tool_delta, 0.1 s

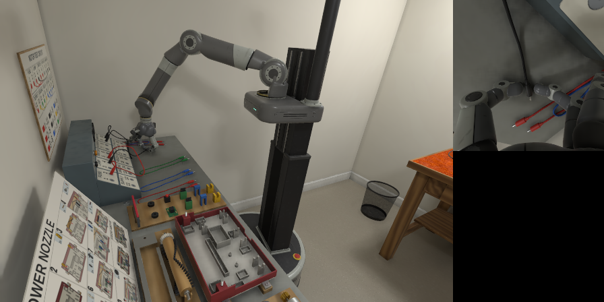R -421 605 1243, -7 100 5, -85 -8 52, 19, tips 0 -22 157, 30 124 158, 0 20 160, -30 125 157. Base. Camera 609, 3 43 90, 100 -6 0

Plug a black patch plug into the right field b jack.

R500500502500500500491t500503501i500501499m500496500r500500500 B500500500
